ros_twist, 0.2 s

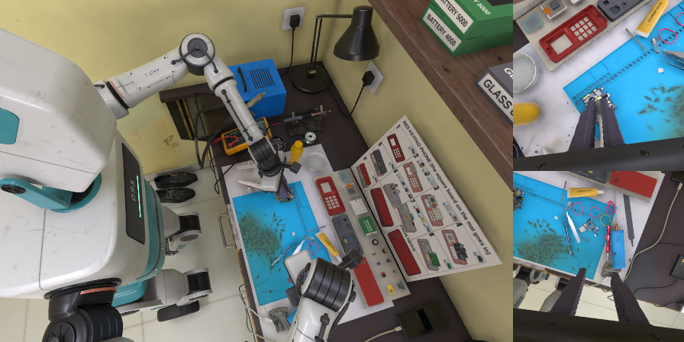R 447 -268 210, 0 0 -100, 17 -99 0, 45. L 535 44 33, 32 -17 -93, -47 -88 0, 11. Base. Camera 333 -267 898, 13 43 -89, 97 -26 2

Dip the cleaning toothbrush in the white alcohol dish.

right_twist: {linear: {x: 0.000, y: 0.000, z: 0.000}, angular: {x: 0.00, y: 0.00, z: 0.00}}
right_gripper: {position: 0.045}
left_twist: {linear: {x: -0.042, y: -0.119, z: 0.084}, angular: {x: 0.00, y: 0.00, z: 0.00}}
left_gripper: {position: 0.000}
cmd_vel: {linear: {x: 0.000, y: 0.000}, angular: {z: 0.00}}
